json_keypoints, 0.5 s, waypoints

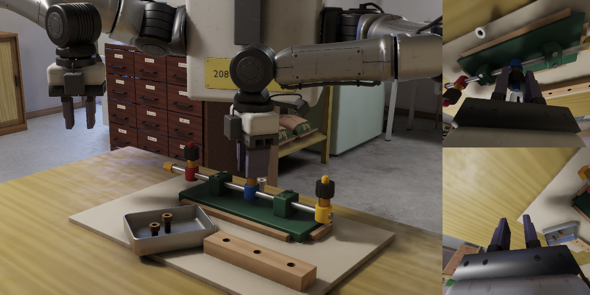R 411 -251 156, 0 0 -100, -33 95 0, 26. L 413 72 94, 0 0 -100, 83 55 0, 28. Base. Camera 1335 248 417, -93 -23 -29, -24 97 0
{"right": {"points": [410.6, -251.1, 276.3, 418.2, -273.3, 156.4, 403.1, -229.5, 156.3]}, "left": {"points": [413.1, 72.0, 214.4, 433.1, 84.9, 94.4, 393.3, 58.6, 94.4]}, "base": [0.0, 0.0, 0.000]}

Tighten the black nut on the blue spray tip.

{"right": {"points": [410.7, -250.8, 275.7, 418.0, -273.1, 155.8, 402.9, -229.3, 155.7]}, "left": {"points": [413.0, 71.9, 214.5, 440.9, 79.9, 94.5, 385.1, 63.1, 94.5]}, "base": [-0.2, 0.3, -0.001]}
